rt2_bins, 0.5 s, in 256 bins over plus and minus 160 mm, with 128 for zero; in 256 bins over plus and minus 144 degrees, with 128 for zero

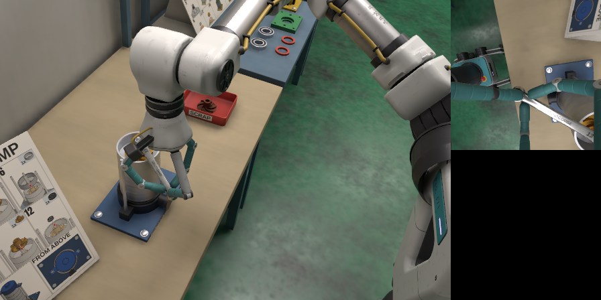R 495 -14 947, -9 9 -99, 71 -69 -13, 10, tips 0 -11 166, 10 4 167, -12 5 167. Base. Camera 328 430 1573, 12 -69 -71, -95 -29 12

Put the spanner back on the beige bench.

0 135 135 128 128 128 123 255 128 126 128 130 129 128 126 129 129 128 128 128
